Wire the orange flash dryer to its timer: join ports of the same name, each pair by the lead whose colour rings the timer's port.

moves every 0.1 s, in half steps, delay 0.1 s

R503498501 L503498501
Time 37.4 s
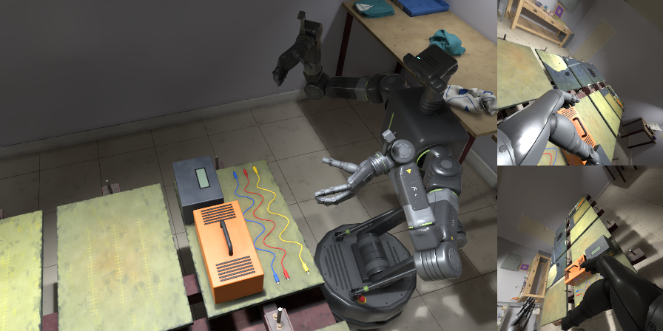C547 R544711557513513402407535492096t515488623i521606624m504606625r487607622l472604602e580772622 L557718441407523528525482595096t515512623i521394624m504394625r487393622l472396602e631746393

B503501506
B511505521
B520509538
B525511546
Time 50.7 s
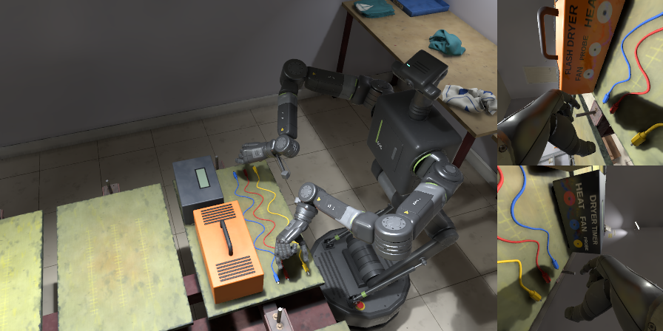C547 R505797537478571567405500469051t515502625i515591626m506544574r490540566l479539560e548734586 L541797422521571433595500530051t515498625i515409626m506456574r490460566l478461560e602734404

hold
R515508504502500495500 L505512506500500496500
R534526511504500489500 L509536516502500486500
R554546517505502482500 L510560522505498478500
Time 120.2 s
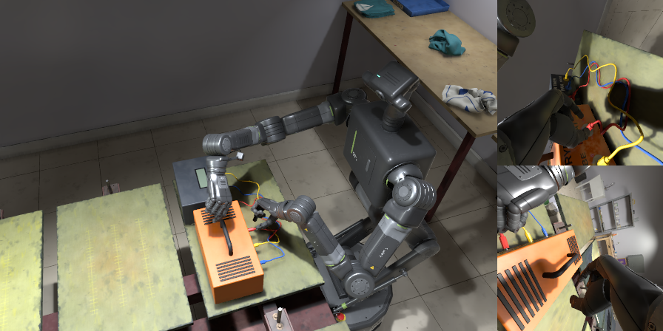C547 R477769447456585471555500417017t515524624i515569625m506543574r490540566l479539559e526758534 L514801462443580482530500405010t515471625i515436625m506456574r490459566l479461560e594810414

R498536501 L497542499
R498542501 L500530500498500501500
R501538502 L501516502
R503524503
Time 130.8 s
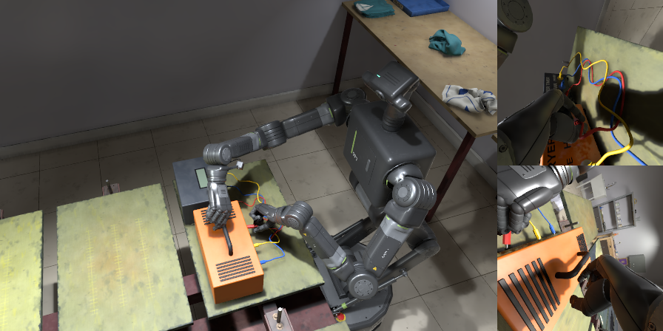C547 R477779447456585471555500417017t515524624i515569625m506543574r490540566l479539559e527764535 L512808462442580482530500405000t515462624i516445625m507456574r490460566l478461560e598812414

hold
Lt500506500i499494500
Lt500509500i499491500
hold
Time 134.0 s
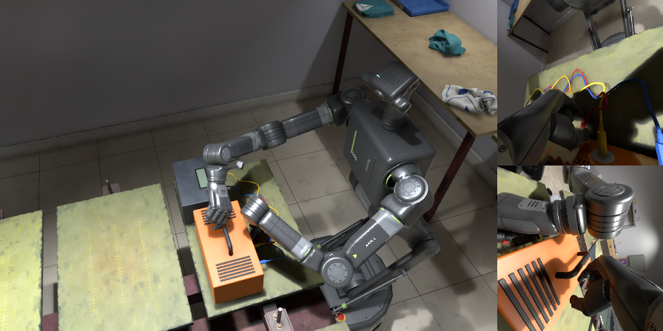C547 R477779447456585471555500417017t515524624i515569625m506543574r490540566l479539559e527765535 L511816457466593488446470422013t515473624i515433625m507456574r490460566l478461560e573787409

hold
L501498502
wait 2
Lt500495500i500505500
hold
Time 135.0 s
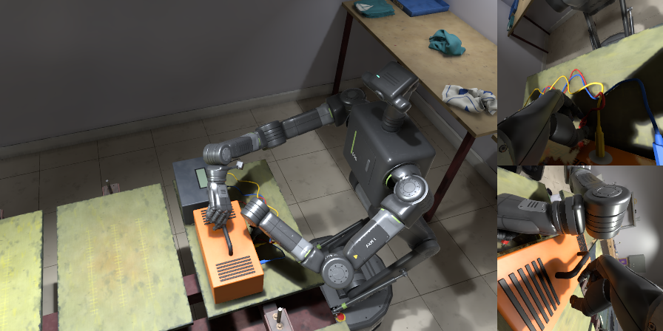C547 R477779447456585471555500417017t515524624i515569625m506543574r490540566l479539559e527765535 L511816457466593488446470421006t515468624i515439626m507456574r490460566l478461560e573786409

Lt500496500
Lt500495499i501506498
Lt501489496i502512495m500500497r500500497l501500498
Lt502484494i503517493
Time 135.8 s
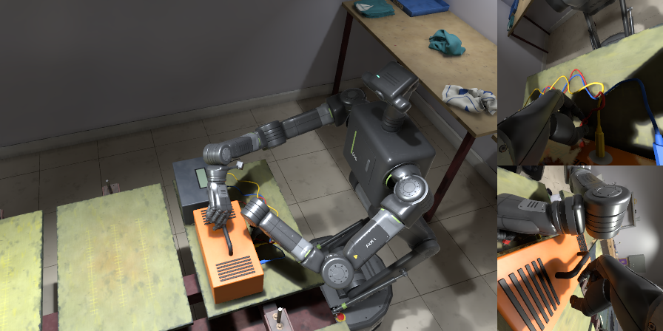C547 R477779447456585471555500417017t515524624i515569625m506543574r490540566l479539559e527765535 L511816457466593488446470421001t515465624i517443625m507456570r490460562l479460556e573786409

Lt502484494m500500497r500500497l500500498
Lt503480493i502519492m500500497l500500498
L505494502504494505500t504472488i504527487m500500497r500499498l500499498
L509490505506486508500t504471487i505528486m500500497r500499498l500499498
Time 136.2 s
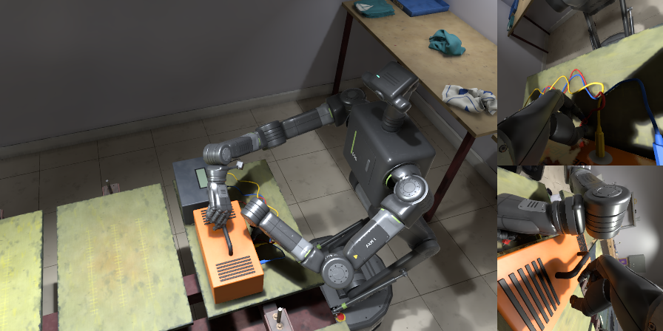C547 R477779447456585471555500417017t515524624i515569625m506543574r490540566l479539559e527765535 L511816457466593488446470421000t515465624i516443625m507456567r490460559l479461554e573786409

L511486506510478513500
L513482509513472518500m500499498r499499499l500499499
L515482509516468521500
L513482509516468521500
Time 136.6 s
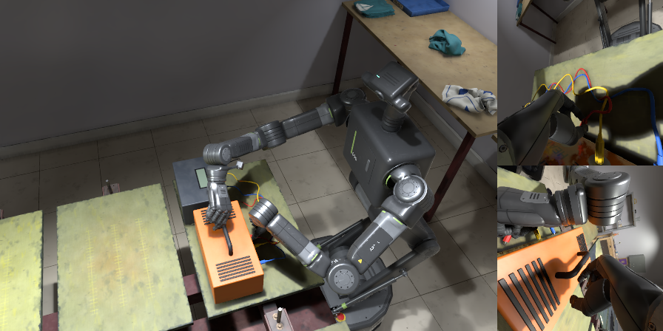C547 R477779447456585471555500417017t515524624i515569625m506543574r490540566l479539559e527765535 L513814458459591489460472413000t515464624i517443625m507455564r490459557l479460552e578790405

L507486510515468519500i505528486r500499499l500499499
L502488510515468519500
L500490511515468519500
L500490509514468520500
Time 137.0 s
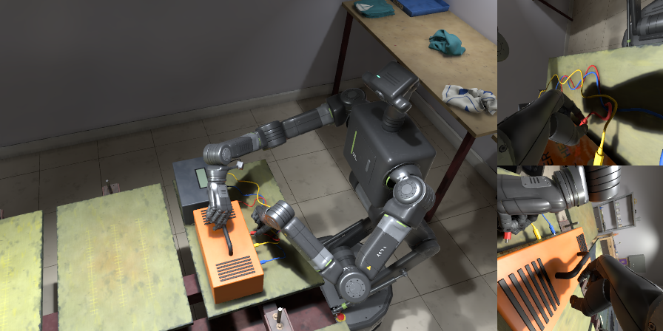C547 R477779447456585471555500417017t515524624i515569625m506543574r490540566l479539559e527765535 L514811460448585488488479403000t515464624i516443625m507455563r490458556l478458551e588797402

L500492509514468520500
L501492508516468521500
L502492510516468521500
L500492511514468520500
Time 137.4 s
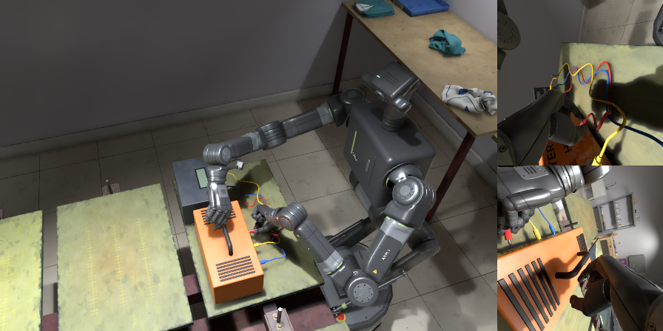C547 R477779447456585471555500417017t515524624i515569625m506543574r490540566l479539559e527765535 L513809461440578484513490401000t515464624i516443625m507455563r490458556l478458551e596803402

L500492509512474517500
L501494506508482512500
L500496504503490507500
hold
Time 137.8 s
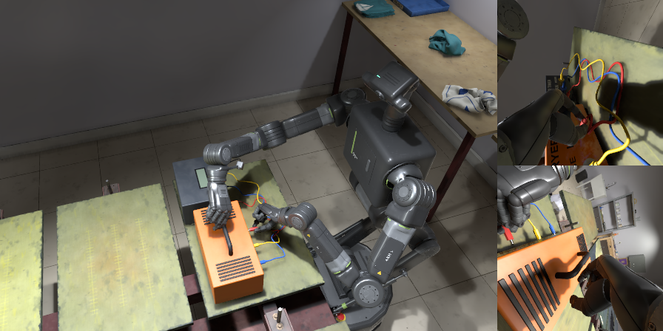C547 R477779447456585471555500417017t515524624i515569625m506543574r490540566l479539559e527765535 L513808462436574480528499404000t515464624i516443625m507455563r490458556l478458551e600807405

Lt505471487r500499500
L503498503
hold
hold
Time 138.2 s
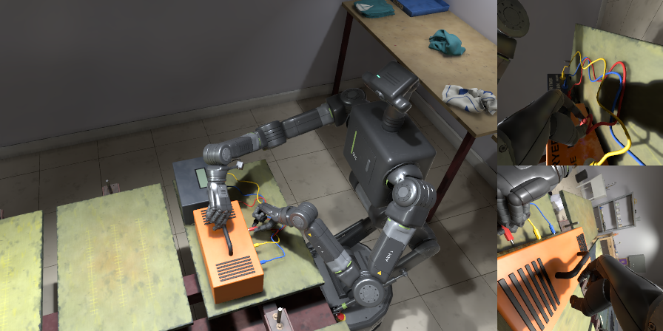C547 R477779447456585471555500417017t515524624i515569625m506543574r490540566l479539559e527765535 L513808462435573479530500405000t515464624i516443625m507455563r490457556l478458551e600808405

hold
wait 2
L496498500t505468484i506531483
L490498498500502500500
L488498497t505467484
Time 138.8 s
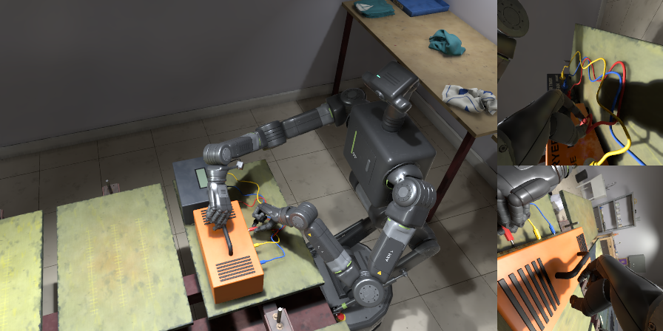C547 R477779447456585471555500417017t515524624i515569625m506543574r490540566l479539559e527765535 L512808462435573479530500405000t516464624i516443625m507455563r490457556l478458551e600808405

L490498498i506532483
L491498500
L494496501
L493496499e496502506
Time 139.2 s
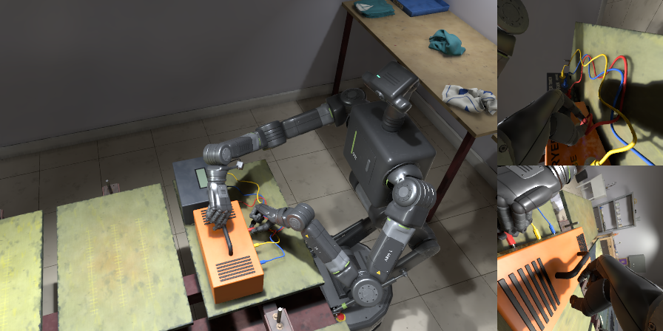C547 R477779447456585471555500417017t515524624i515569625m506543574r490540566l479539559e527765535 L510808462435573480529500404000t516464624i516443625m507455563r490457556l478458551e599807405

L492498497
hold
L493498499500498500500
hold
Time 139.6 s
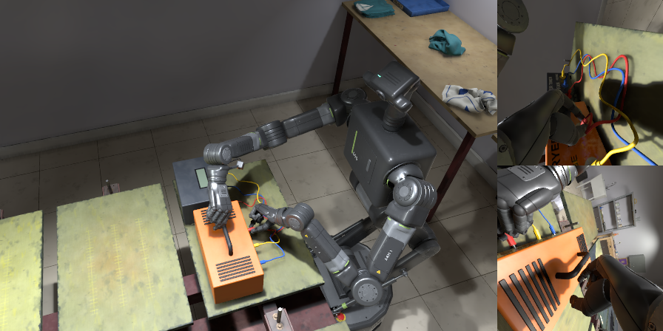C547 R477779447455585471555500417017t515524624i515569625m506543574r490540566l479539559e527765535 L510808462435573480529500404000t517464624i516444625m507455563r490457556l478458551e599807406

hold
hold
R503498503 L491498495t505460477i509538475
R506498504 L488498492t505459475i509540473
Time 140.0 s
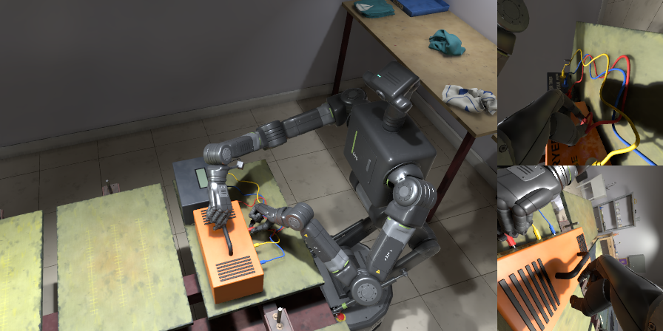C547 R477779447455585471555500417017t515524624i515569625m506543574r490540566l479539559e527764535 L510808462435574480529500404000t517464624i516444625m507455563r490457556l478458551e598807406

R507502506 L485498491t505458475
R506502504 L485498491
R503502503 L486498489t503461477i510542472
R503502501 L485498487
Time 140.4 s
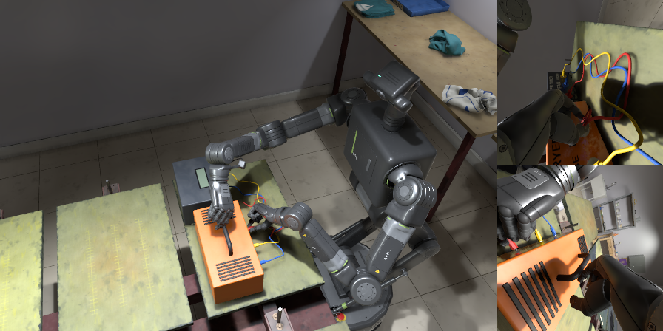C547 R478779447455585471555500417017t515524624i515569625m506543574r490540566l479539559e527766536 L508807462435574481529500404000t520460623i516441626m507455563r490457556l478458551e597807406

Lt501464478i510545470
L486500489
R500500500 Lt498467480i511546469
hold
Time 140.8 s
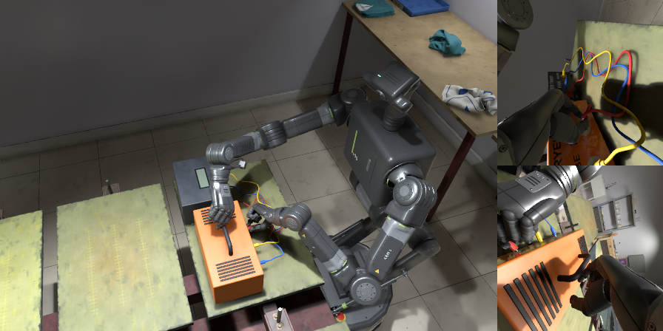C547 R479779448455585471555500417017t515524624i515569625m506543574r490540566l479539559e527766536 L508807461435574481529500404000t522458622i515440626m507455563r490457556l478458551e597806406

Lt497468481i511547468
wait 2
R504502500 L485500491t496469481
R508504503 L480500489
R508504503i501501501 L479500488
R508504503 L483500486t499467479i510545471
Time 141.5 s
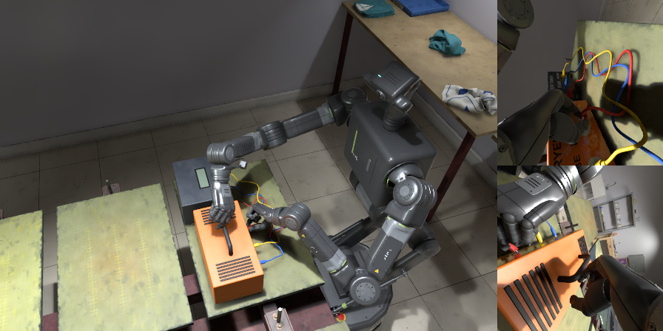C547 R479779448455584471555500416016t515524624i515568625m506543574r490540566l479539559e527767537 L507807461435574481529500404000t523457621i515440626m507455563r490457556l478458551e596806406

hold
R507506501 Lt498475484i508535477
Lt497474484i508534477
Lt496474483i508533477
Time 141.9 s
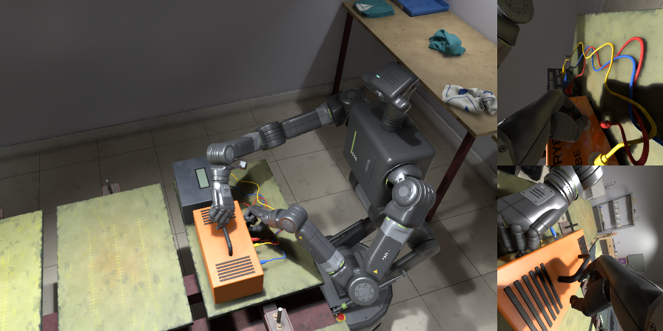C547 R479779447455584470554499416017t515524624i514569626m506543574r490540566l479539559e527767537 L505807459435573480530500404000t526451619i517451622m507455563r490457556l478458551e596806406

Ri502501500 Lt496473482i508533476
Lt494477485i506525481
R503496503500500500500 Lt494478486
Ri502501500 Lt494478485i505525482
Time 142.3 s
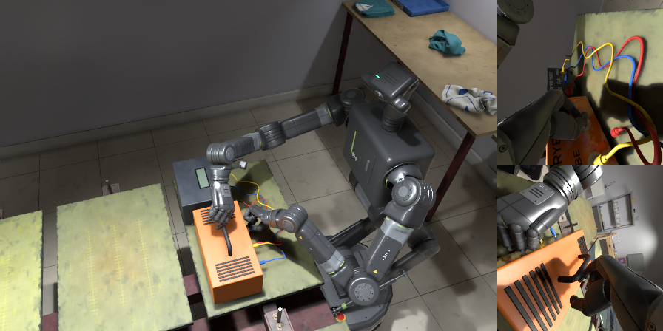C547 R479779447455584471554499416017t515524624i514569626m506543574r490540566l479539559e527767537 L505807459435573480530500405000t528446616i519459619m507455563r490457556l478458551e596806406

Lt495478484
Li504526482
L501498502t496479485
Ri501501500 Lt489519507i495487506m500501505r500501504l501502504
Lt489514507i495490505m499502511r500503510l501503509
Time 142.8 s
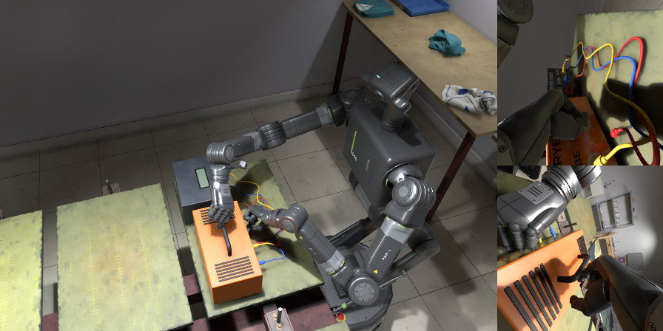C547 R478779448455584471553499416017t515524624i515569625m506543574r490540566l479539559e527767537 L505807459435573480530500405000t529446617i519458620m507455563r490457556l478458551e596806406

hold
Lt491509504i496495501r500501506
hold
Li496495501
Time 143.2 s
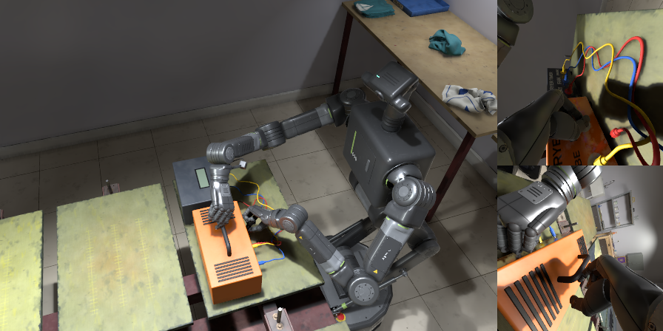C547 R478779448455584471553499415017t515524624i515569625m506543574r490540566l479539559e527767537 L505807459435573480530500405000t527452620i517452624m506457574r490460566l479461559e596806406

hold
Lt492510502
hold
hold
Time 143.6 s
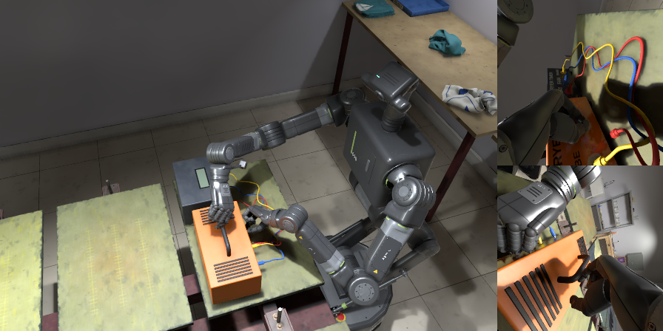C547 R478779448455584471553499415017t515524624i515569625m506543574r490540566l479539559e527767537 L505807459435573480530500405000t520461622i516446626m506457574r490460566l479461560e596806406

Lt499505500i497502499
Lt501487494i500520492m500500498r500500498l500500498
Lt503471485i504534480m501500497r500500497
Lt505464478i503537472l501500497
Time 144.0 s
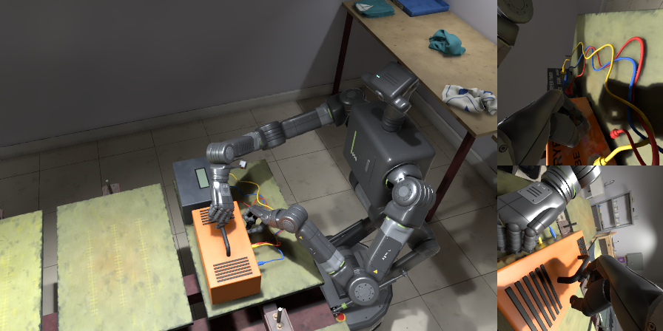C547 R478779448455584470553499415017t515524624i515569625m506543574r490540566l479539559e527767537 L505807459435573480530500405000t520461621i523452625m506457573r490460565l479461559e596806406

Lt503472485i494525483m500500497r500500497l501499497
Lt504482491i497521488m500500497r500500497
Lt501509503i493493502m500500504r500500503l500500503
Lt501507503i493493502m500500505
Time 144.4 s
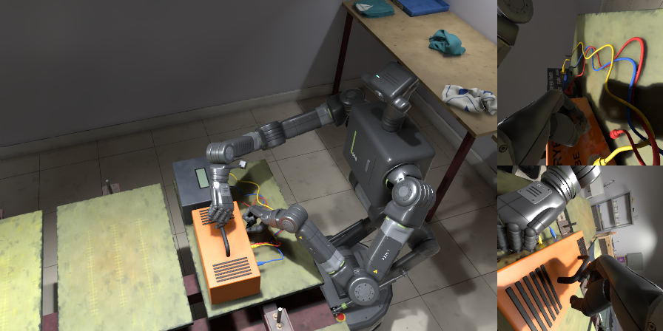C547 R478779448455584470553499415017t515524624i515569625m506543574r490540566l479539559e526767537 L505807459435573480530500405000t516458620i520450625m506457570r490460562l479460556e596806406

Lt501507502i494494501
Ri502502501 Lt500503501i498498500
Li499501500
Lt499502501i499502500
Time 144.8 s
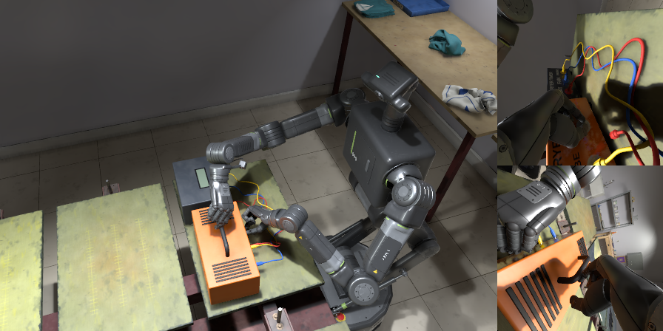C547 R478778447455584470553499415017t515524624i515569626m506543574r490540566l479539559e526767537 L505807459435573480530500405000t516465623i516445626m506457574r490460566l479461559e596806406

Lt499501501
Lt500494498i501513496m500500499
Lt503476490i505529486m500500497r500500497l500500498
Lt499504501i499498500m500500499r500500499l500500499
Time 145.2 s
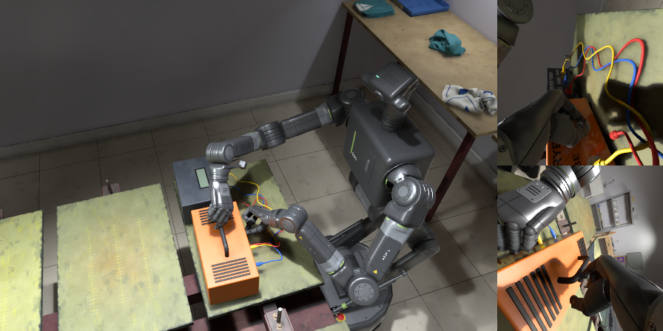C547 R478778447455584471553499415017t515524624i514569626m506543574r490540566l479539559e526767537 L505807459435573480530500405000t516463622i517453624m506457573r490460565l479461559e596806406

Lt500502502m500500501r500500501l500500501
Lt500502502i499494502
Ri503501500 Lt500498501i499497501l500500501
Lt500496500
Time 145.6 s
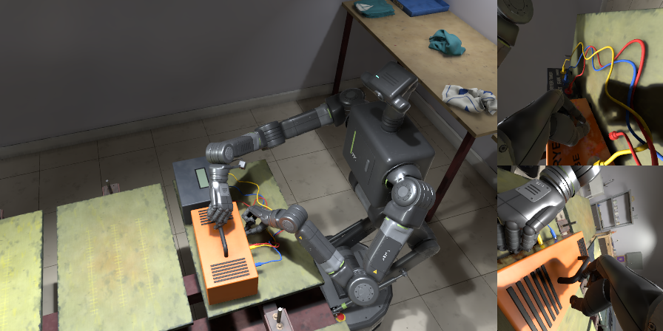C547 R477778447455584471553499415017t515524624i514569626m506543574r490540566l479539559e526767537 L504807459435573480530500405000t516465624i516447626m506457574r490460566l479461560e596806406

Lt500496500i500501500
Ri503501500 Lt500496500i500501500
Lt499496500
Lt499496500i500502499
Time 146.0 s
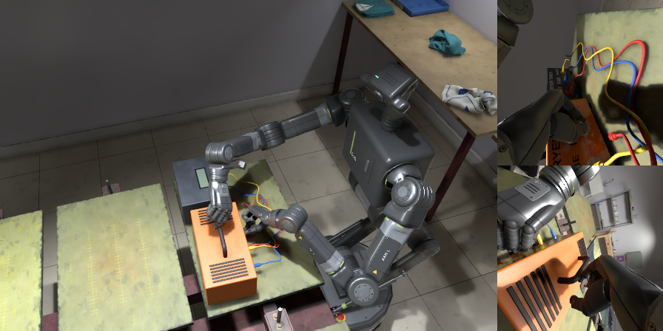C547 R477778447454584471552499415017t515524624i514569625m506543574r490540566l479539559e526767537 L504807459435573480530500405000t516461624i516448626m506457574r490460566l479461560e596806406

Lt501491497i502511496r500500499
R520504504 L506496504t502483493i504519492m500500498r500500498l500500499
R514502502i504501500 L511494506t501491496i502511496m500500499r500500499
R510500502 L519492507t500505499i499495500
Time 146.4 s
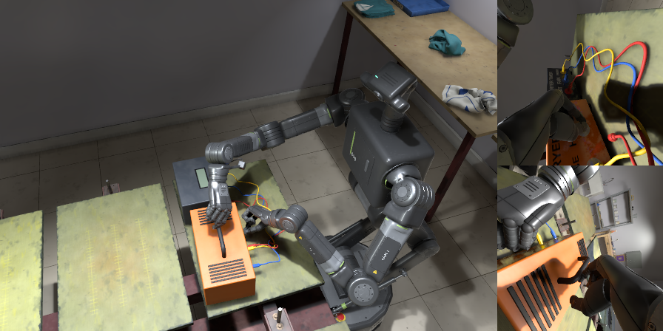C547 R476778447454584471552499415017t515524624i514569625m506543574r490540566l479539559e526767537 L505807459435573480530500405000t515459624i517450625m506457573r490460565l478461559e596806406

R509496500 L526486510t500514500i498483501m500500501r500500501l501500501
R507494501 L531480510t500514500
R507496501i503502501 L531474510
R508498503i502502501 L526474508i500495500
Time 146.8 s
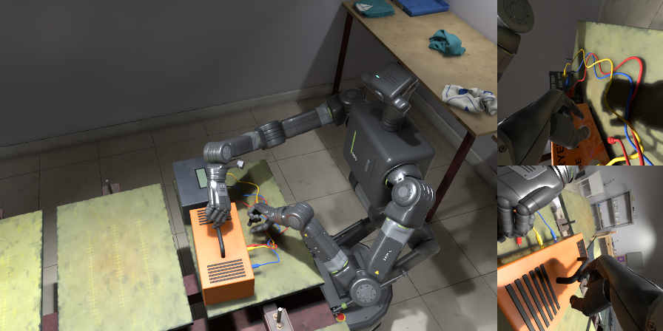C547 R476777447455584471553499415017t515524624i517568625m506543574r490540566l479539559e526765536 L511804461435573480530500405013t515473624i515434626m506456574r490460566l479461560e598806405

L516482506
Ri501502501
Ri501503501 Lt500500501
R510500502
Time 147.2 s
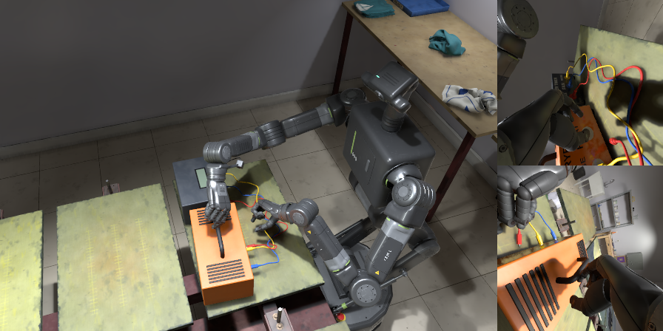C547 R476777447455584471553499415017t515524624i516568626m506543574r490540566l479539559e526764535 L512802461435573480530500405015t515474624i515433626m506456574r490460566l479461560e597805405

Ri500503500
Lt500499500
hold
hold
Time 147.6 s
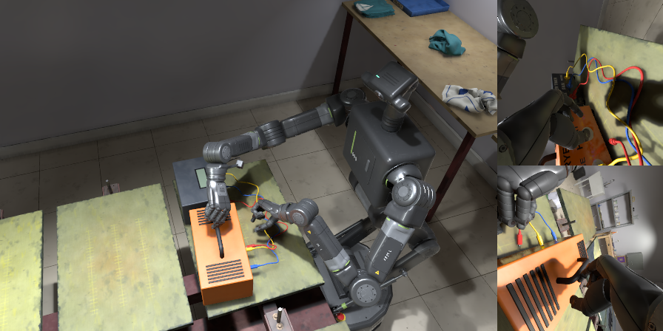C547 R476777447455584471553499415017t515524624i515568625m506543574r490540566l479539559e526764535 L512802461435573480530500405014t515474625i515433626m506456574r490460566l479461560e597805405

hold
hold
hold
hold
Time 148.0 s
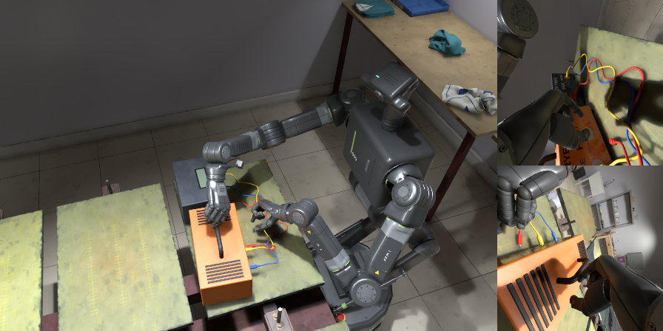C547 R475777447455584471553499415017t515524624i515568625m506543574r490540566l479539559e526764535 L512802461435573480530500405014t515473625i515433626m506456574r490460566l479461560e597805405

Ri501504500
hold
hold
Ri502504501
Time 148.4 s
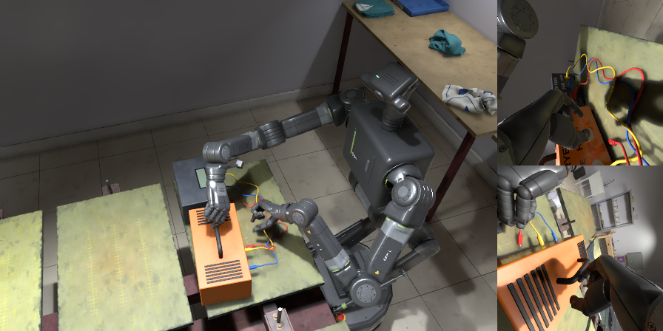C547 R475777447455584471553499415017t515524624i515568625m506543574r490540566l479539559e526764535 L512802461435573480530500405014t515473625i515433626m506456574r490460566l479461560e597805405

hold
hold
Ri502504501
hold
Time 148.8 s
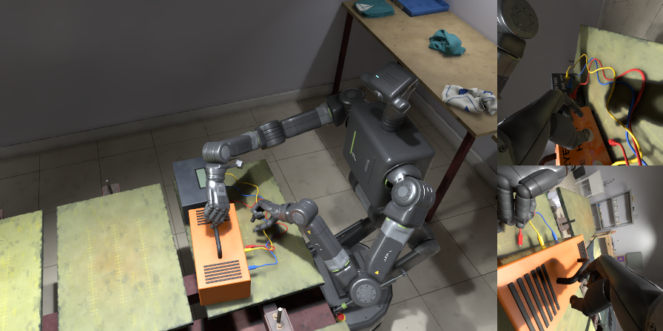C547 R475777447454584471553499415017t515524624i515568625m506543574r490540566l479539559e526764535 L512802461435573480530500405014t515473625i515433626m506456574r490460566l479461560e597805405

hold
hold
hold
Ri503504501
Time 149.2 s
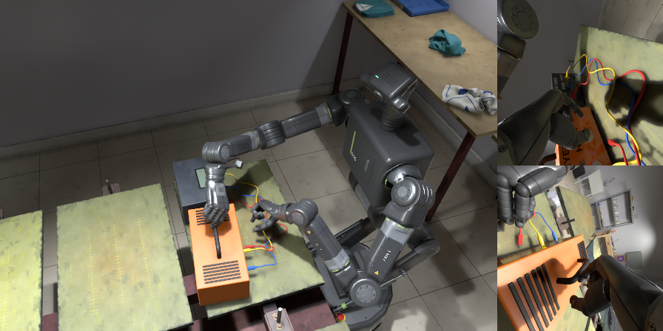C547 R474777447454584471552499415017t515524624i514569625m506543574r490540566l479539559e526764535 L512802461435573480530500405014t515473625i515433626m506456574r490460566l479461560e597805404

hold
hold
hold
Ri503505501
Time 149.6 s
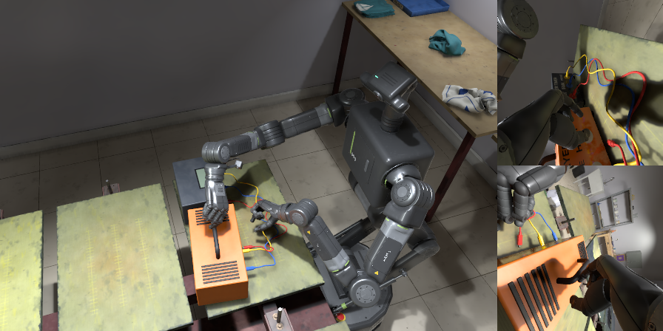C547 R474777447454584471552499415017t515524624i514568626m506543574r490540566l479539559e526764536 L512802461435573480530500405014t515473625i515433626m506456574r490460566l479461560e597805404

hold
R521500504
R518486501
R513470499i504505500
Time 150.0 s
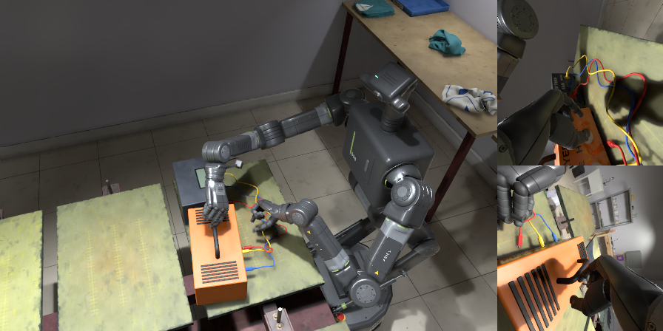C547 R474776447454584471552499415017t515524624i514569626m506543574r490540566l479539559e526764535 L512802461435573480530500405014t515473625i515433626m506456574r490460566l479461560e597805404

R511462500
R500468500i501502500
R494478501i498497500 L498498501
Ri497496500
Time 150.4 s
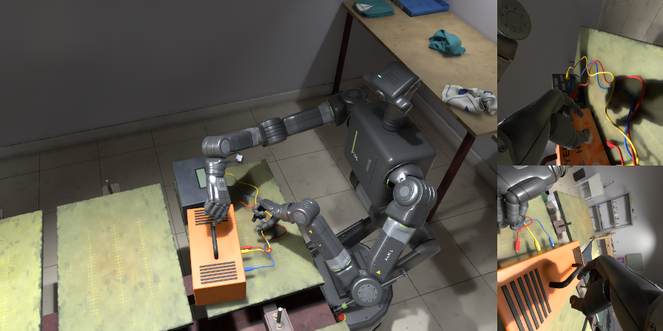C547 R475770446455584471554499416019t515524624i517573626m506543574r490540566l479539559e526758533 L513802461435573480530500405014t515473625i515433626m506456574r490460566l479461560e597805405

hold
hold
hold
L504484489500498500500t500502500i500498500
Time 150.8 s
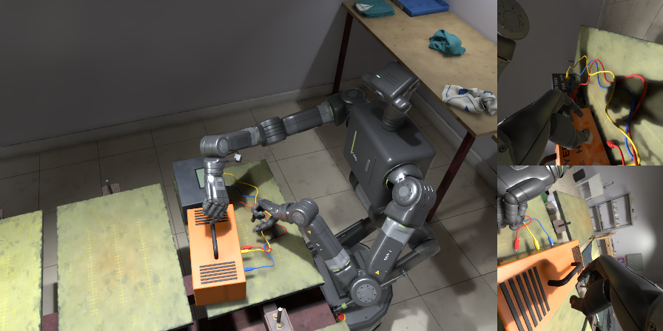C547 R475770446455585471554499416018t515524624i515570626m506543574r490540566l479539559e526758533 L512802461435573480530500405014t515473625i515433626m506456574r490460566l479461560e597805405

L503466472501496497500
L503442448502492495500
L504428430503490492500
L507428413505490491500
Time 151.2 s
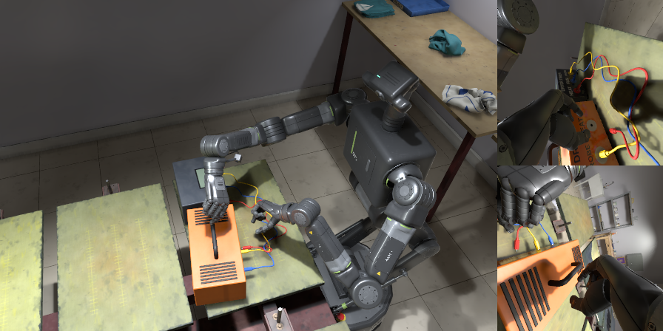C547 R475770446455585471554499416018t515524624i515570626m506543574r490540566l479539559e526758533 L513794454438575478534500406017t515475625i515431626m506456574r490460566l479461560e596802401

L507438405505490491500e507458457
L508450397503488492500e517464459
L507458394502488490500e519464460
L500466393502488490500
